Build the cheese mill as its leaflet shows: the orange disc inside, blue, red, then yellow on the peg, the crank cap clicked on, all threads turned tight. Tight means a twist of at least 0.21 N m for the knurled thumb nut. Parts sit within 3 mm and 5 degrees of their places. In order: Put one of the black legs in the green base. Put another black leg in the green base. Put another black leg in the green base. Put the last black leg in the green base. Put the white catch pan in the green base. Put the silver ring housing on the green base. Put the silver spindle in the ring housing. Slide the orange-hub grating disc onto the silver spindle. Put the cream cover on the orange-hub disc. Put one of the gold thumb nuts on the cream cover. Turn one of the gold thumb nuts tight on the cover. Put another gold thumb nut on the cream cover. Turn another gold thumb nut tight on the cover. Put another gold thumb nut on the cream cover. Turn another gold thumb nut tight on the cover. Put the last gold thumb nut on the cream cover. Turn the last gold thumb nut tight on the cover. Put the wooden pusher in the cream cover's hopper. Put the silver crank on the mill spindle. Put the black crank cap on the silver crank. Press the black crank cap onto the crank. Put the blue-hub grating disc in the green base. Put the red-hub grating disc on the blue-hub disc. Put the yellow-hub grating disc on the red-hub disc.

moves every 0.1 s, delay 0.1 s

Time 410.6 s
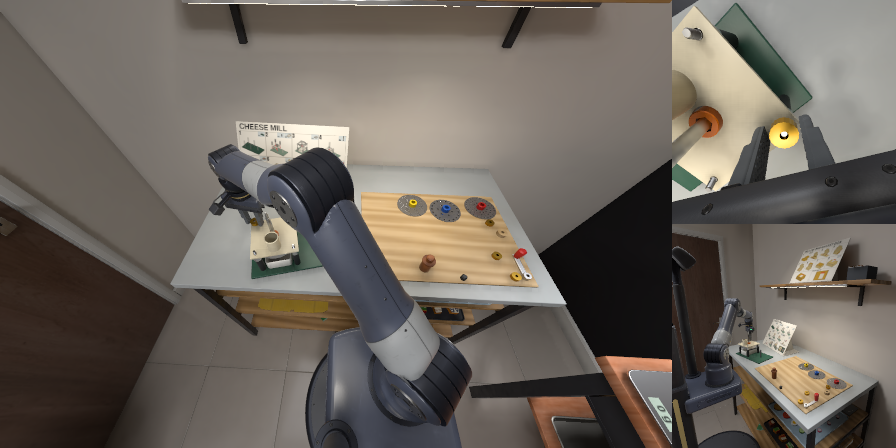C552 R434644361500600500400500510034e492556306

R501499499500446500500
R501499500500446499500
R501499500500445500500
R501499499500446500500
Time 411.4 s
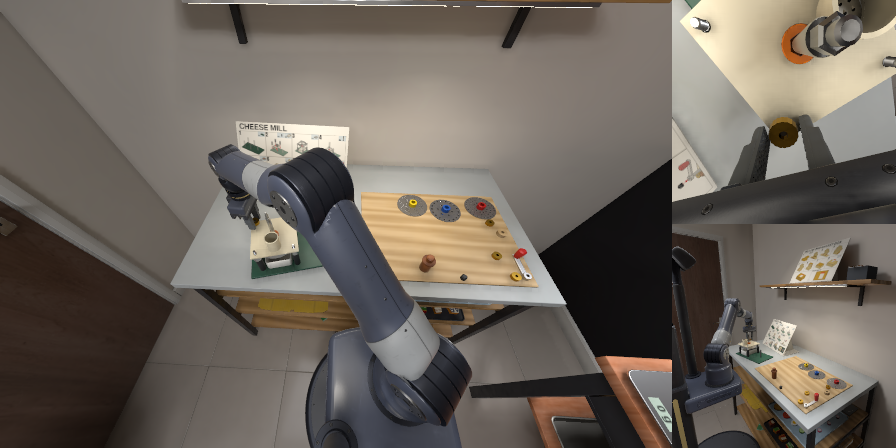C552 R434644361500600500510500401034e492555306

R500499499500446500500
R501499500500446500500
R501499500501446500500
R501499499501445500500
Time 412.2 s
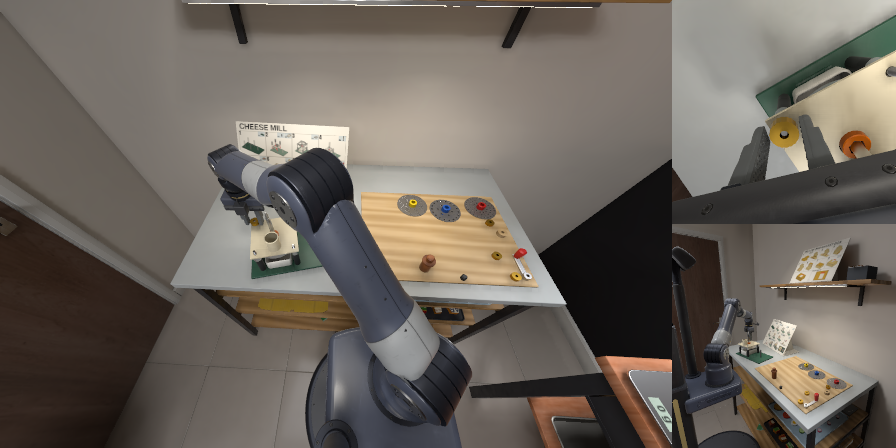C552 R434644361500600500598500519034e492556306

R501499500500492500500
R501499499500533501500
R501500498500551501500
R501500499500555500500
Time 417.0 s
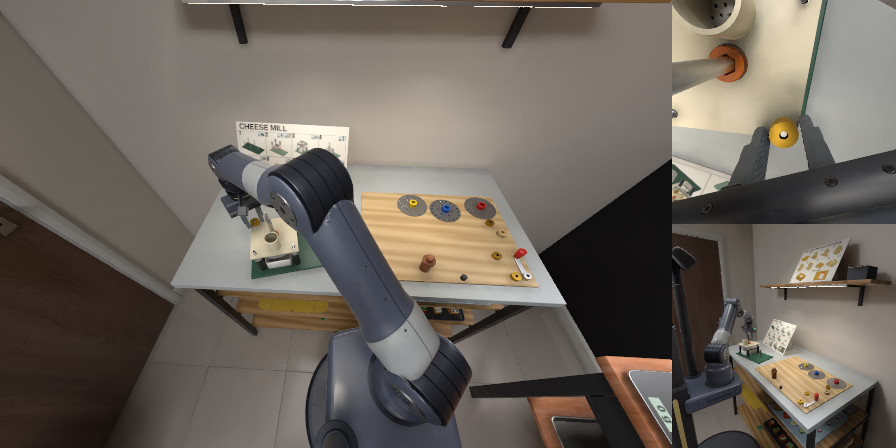C552 R434644361500600500433500426034e492556306

R501499499501445500500
R501500499501446500500
R501499499500445500500
R501499499500446500500
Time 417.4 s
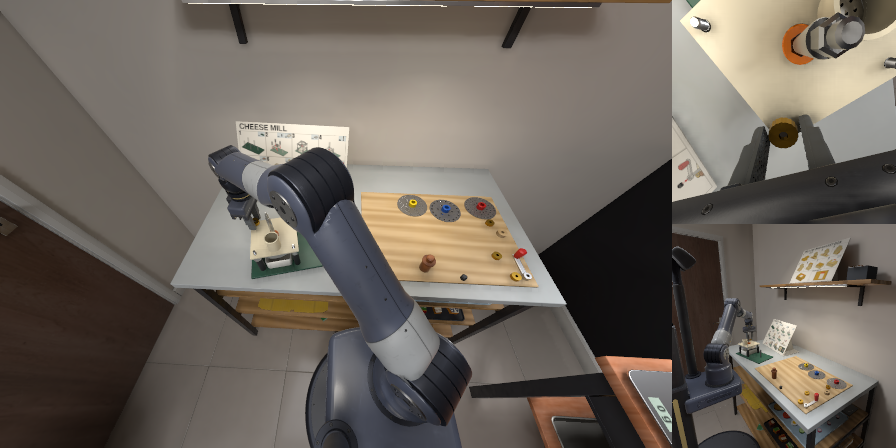C552 R434644361500600501500501400034e492555306

R501499500500445500500
R501499500500446500500
R501499499501445500500
R501499499501446500500
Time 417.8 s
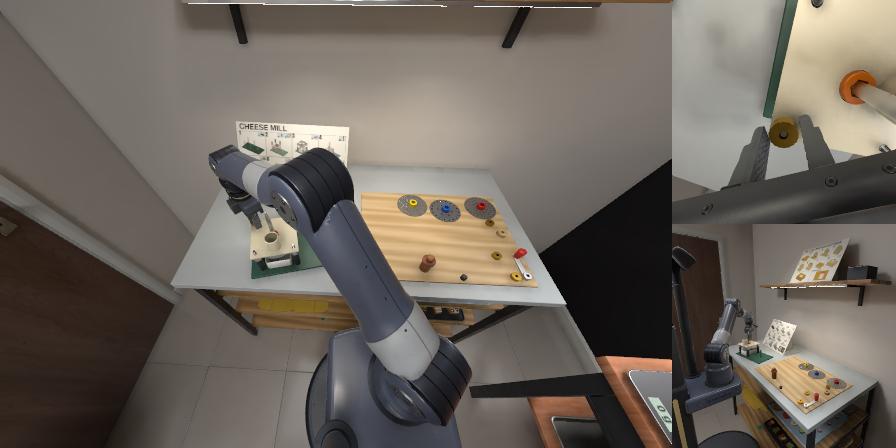C552 R434644361500600500574500433034e492556306

R500499499500445500500
R501499499500446499500
R501499499501446500500
R501499499500453500487
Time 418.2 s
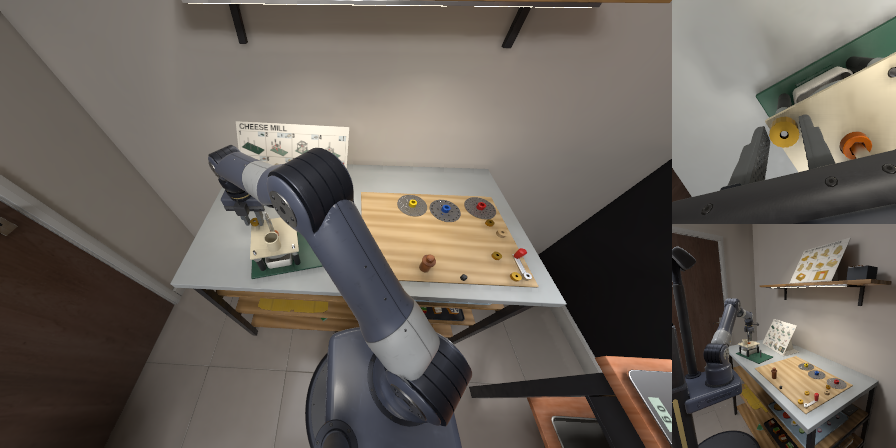C552 R434644361500600500598500519034e492555306

R501499500500491500500
R501500500500532500500
R501500499500552501500
R501500499500555501500
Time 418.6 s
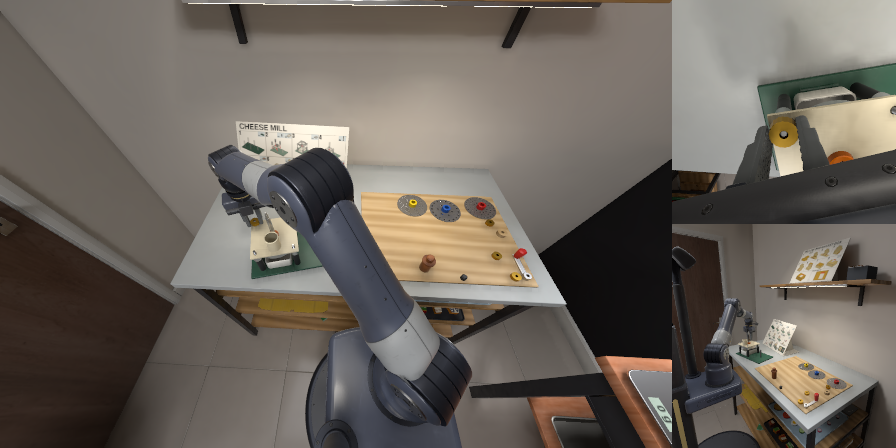C552 R434644361500600500597500524027e492556306

R501499499500555500500
R501499499500554500490
R501499499500555500500
R501499499500555500500
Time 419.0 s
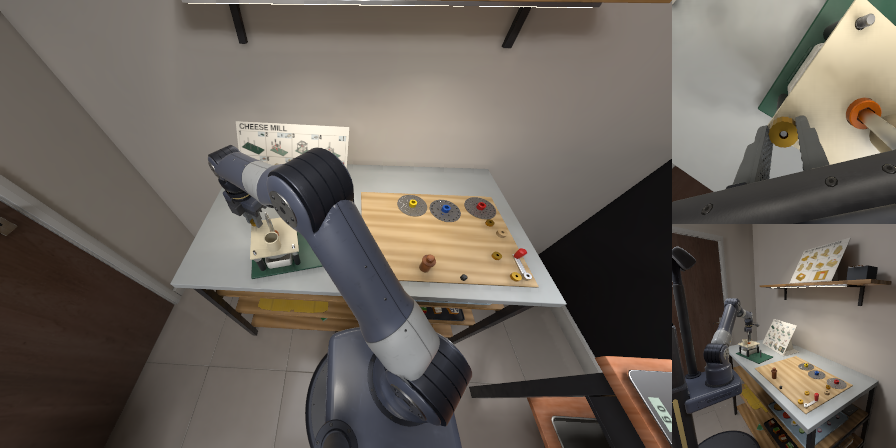C552 R434644361500600500583500445027e492555306

R501499499500555501500
R501499499500555501500
R501499499500555501500
R501499499500556500500
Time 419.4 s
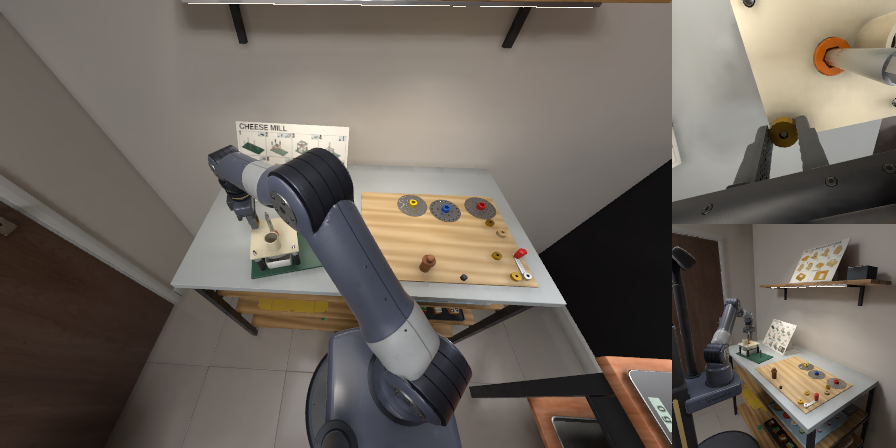C552 R434644361500600500515500401027e492556306

R501499499500554500500
R501499499500554501500
R501499499500555501500
R501499498500554501500
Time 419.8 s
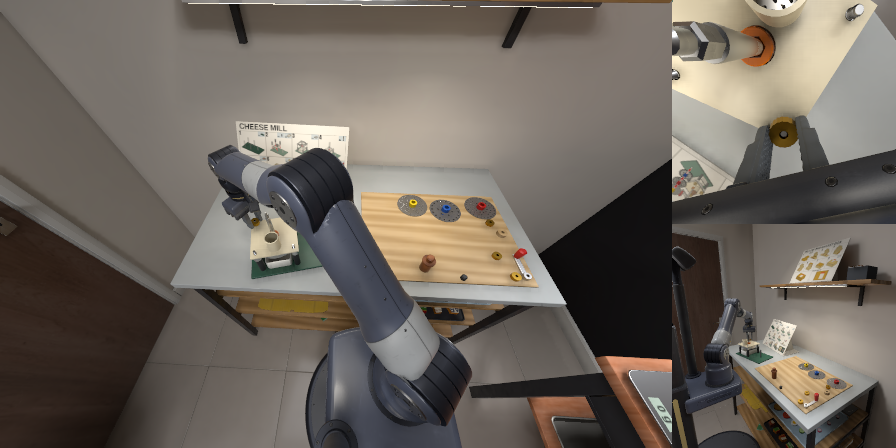C552 R434644361500600500437500423027e492556306

R501499498500555501500
R501499498499555501500
R501499498499554501500
R501499498500554501500
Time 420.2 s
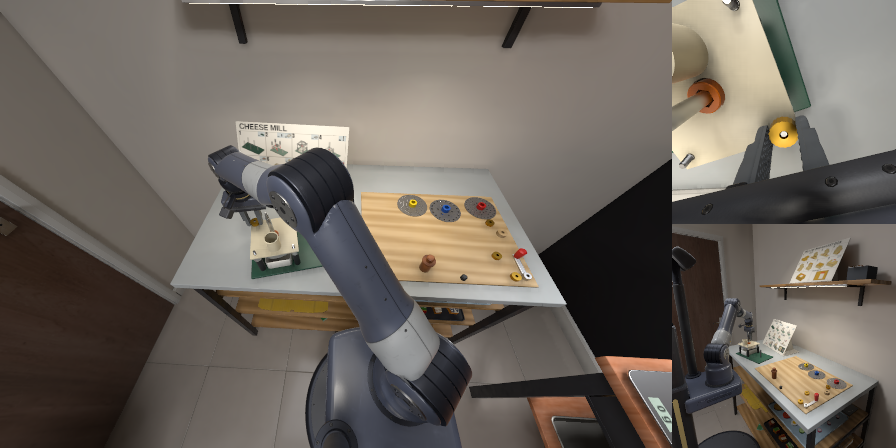C552 R434644361500600501400500505027e492556306

R501499498500555501500
R501499498499554501500
R500499498499555501500
R500499498500555501500
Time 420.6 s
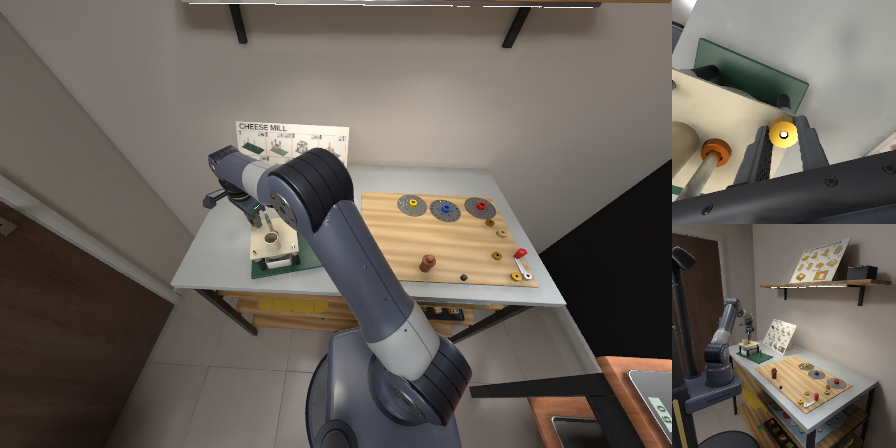C552 R435644361500600500429500570027e492556306

R500499499500554500500
R500499499500554500500
R500499499500554501500
R500499499500551501500
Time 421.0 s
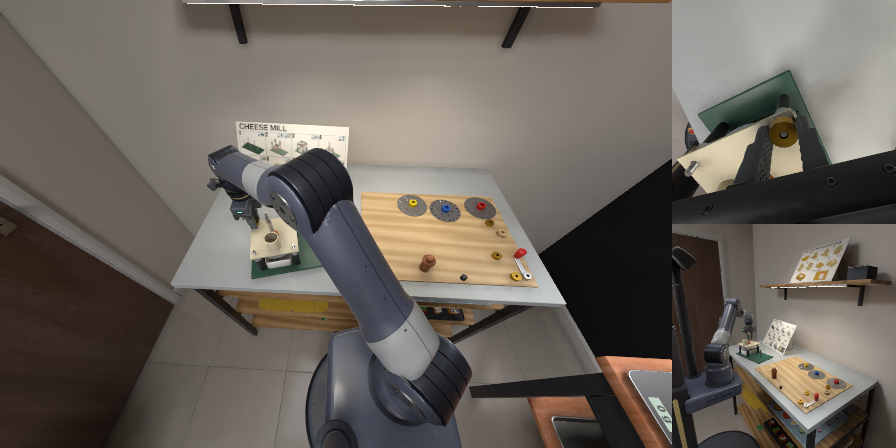C552 R434644361500600500514500599027e492556306

R500499499500533501500
hold
hold
hold
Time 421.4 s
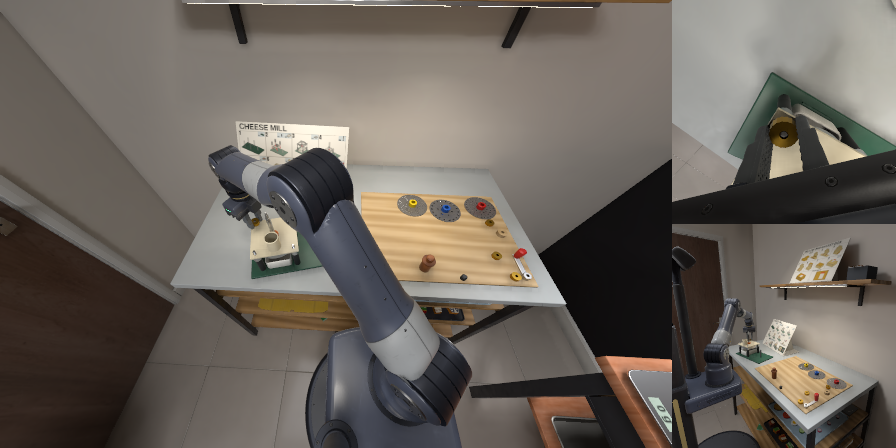C552 R434645361500600500551500586027e492556306

R500499499500477500510
R500499499500454500507
R501499499500445500500
R502499499500446500500
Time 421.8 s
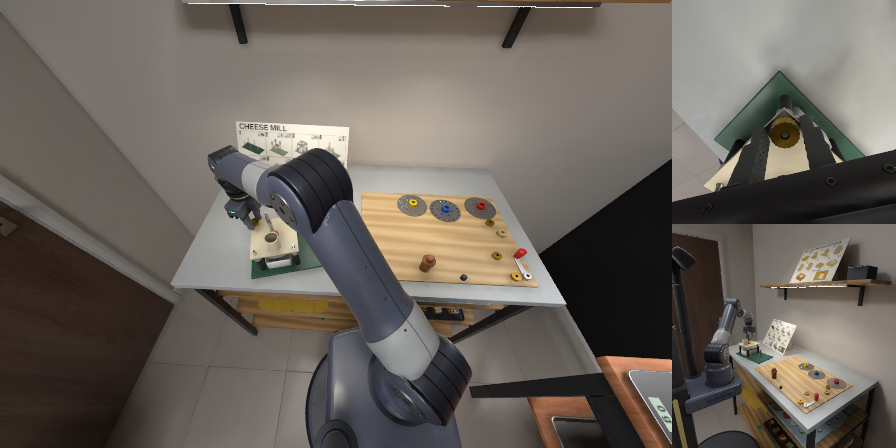C552 R434644361500600500519500598034e492556306

R501499500500446500500
R501499500500446500500
R501500499500445500500
R501499499500445500500
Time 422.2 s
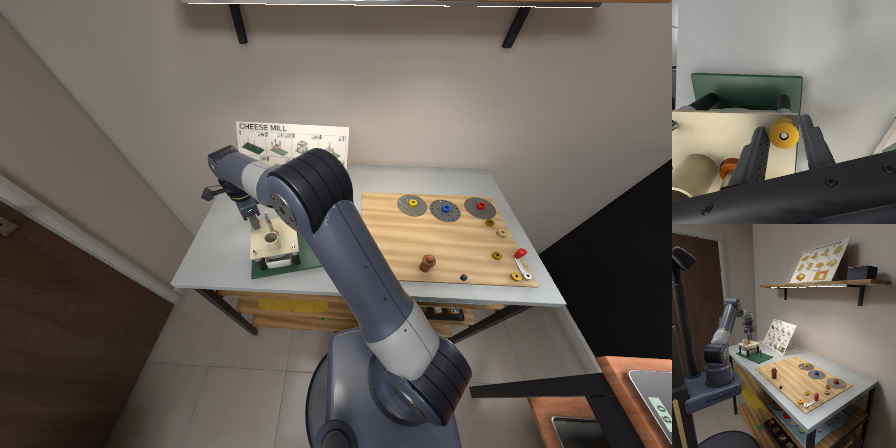C552 R434644361500600500441500581034e492556306

R501499499500446500500
R501499499500446500500
R501499499500445500500
R501499500500445500500
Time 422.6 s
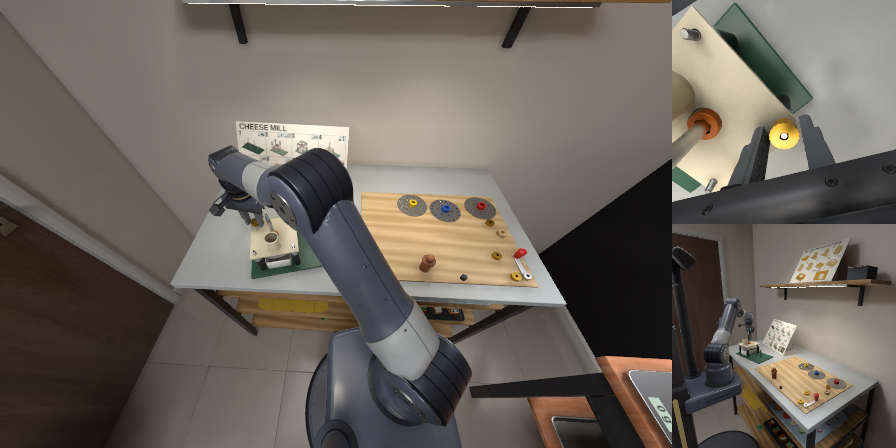C552 R434645361500600500401500510034e492556306

R501499500500446500500
R501499499500445500500
R501499499501446500500
R501499499501446500500
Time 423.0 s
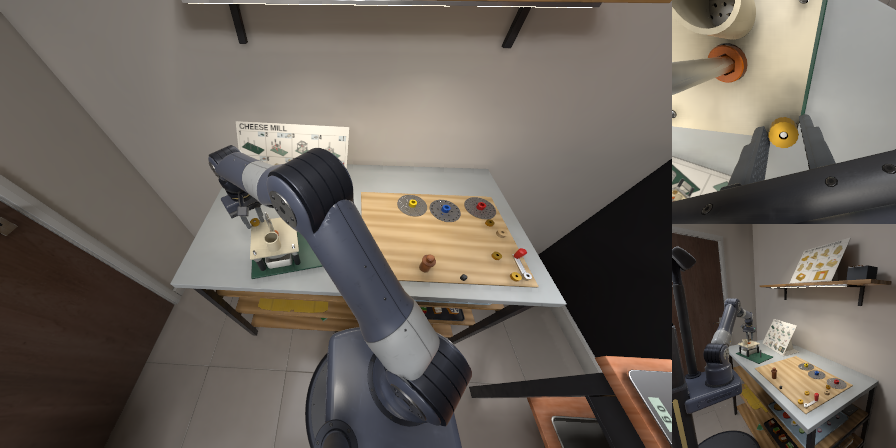C552 R434644361500600500426500432034e492556306

R501499499500446500500
R501499499500445499500
R501499500500446500500
R501499499500446500500
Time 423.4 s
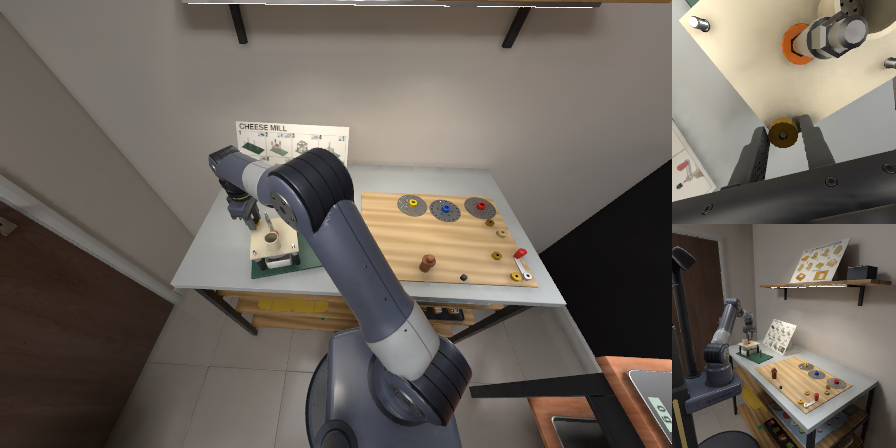C552 R434644361500600500500500400034e492556306

R501500499501446500500
R501499499501445500500
R501499500500446500500
R501499500500445500500
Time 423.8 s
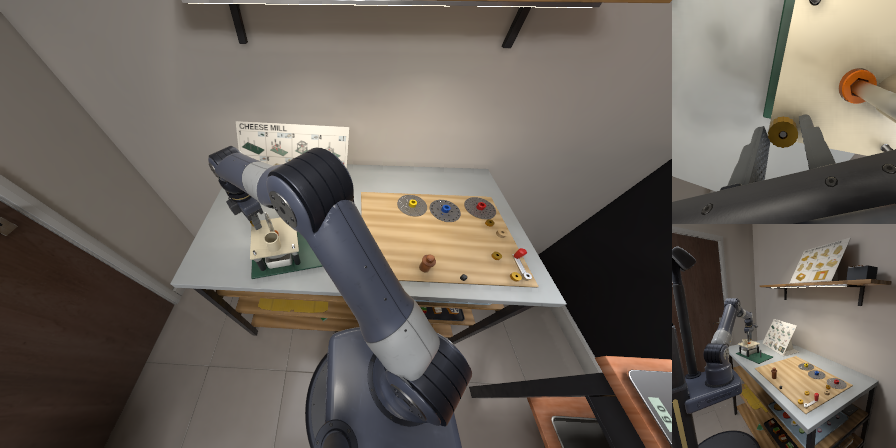C552 R434645361500600501573501432034e492555306

R501499499500445500500
R501499499501445500500
R501499499501445500500
R501499499500452500486
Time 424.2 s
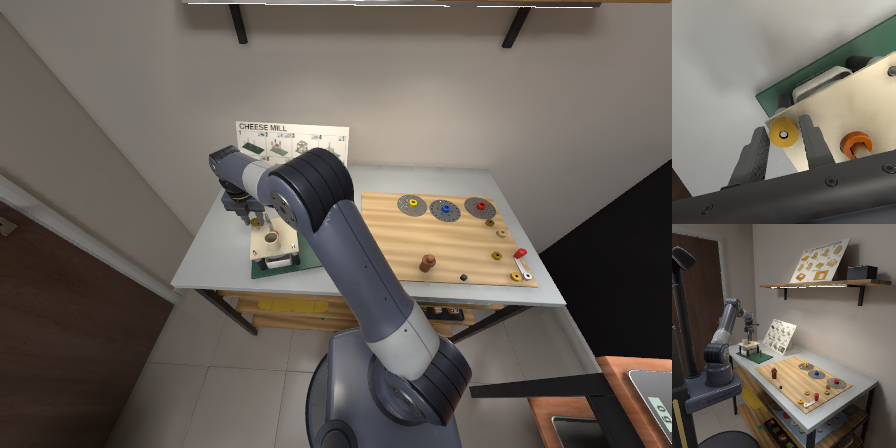C552 R434645361499600500600500508034e492556306

R501499499500492500500
R501500500500533500500
R501499499500551500500
R501499499500554500500
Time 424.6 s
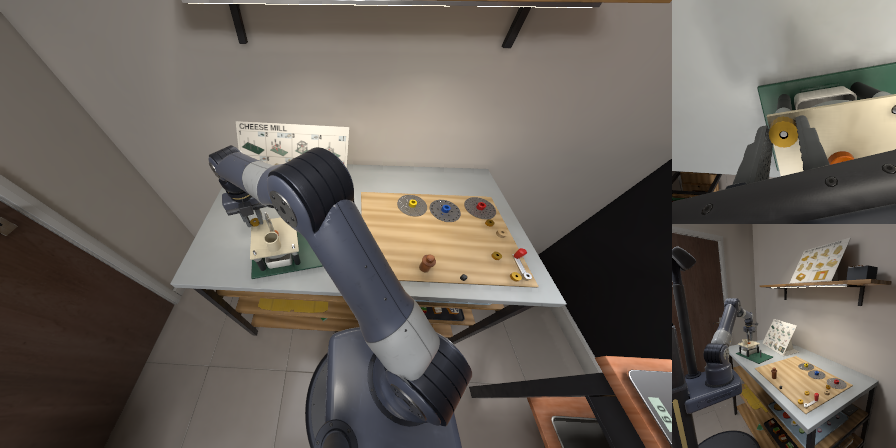C552 R434645361500600500597500523027e492556306

R501499499500555500500
R501499499500554500490
R501499499500554501500
R501499499500555501500
